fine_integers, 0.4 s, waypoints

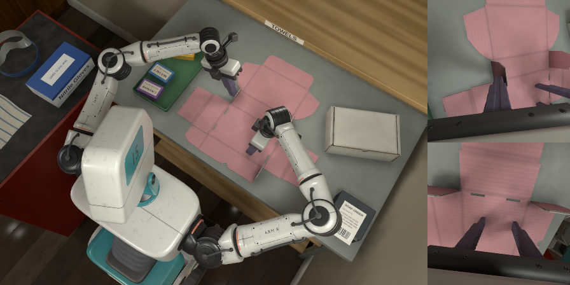R 439 -172 16, 1 17 -99, -100 2 0, 66. L 550 -9 62, 4 -34 -94, -2 -94 34, 0. Base. Camera -35 -298 1204, 31 20 -93, 53 -85 0
43900,-17221,1634,-21083,21562,1722,6643,54978,-930,6248,27929,-159,654,0,0,0,0

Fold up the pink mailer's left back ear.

43774,-17110,-332,-21101,21445,1821,6645,55153,-5090,2774,26241,-256,-52,8,0,-2,-2
